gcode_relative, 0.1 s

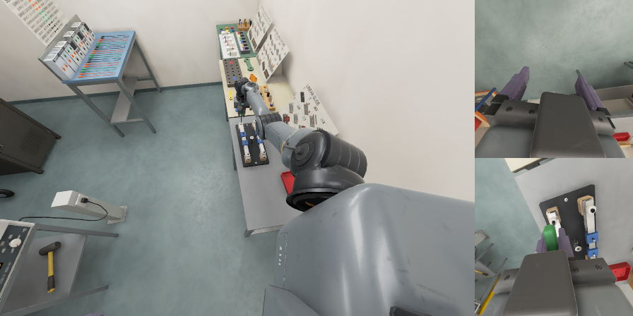R 314 -807 1006, 0 0 -100, -97 -24 0, 20. L 579 275 1051, 0 0 -100, 0 -100 0, 94. Base. Head -77 60. Camera 175 -65 1754, 11 -49 -87, -98 -22 0

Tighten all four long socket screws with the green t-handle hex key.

T1 G91 G1 X0.0 Y0.0 Z-0.9 A0.0 B0.0 C0.0 S0.2
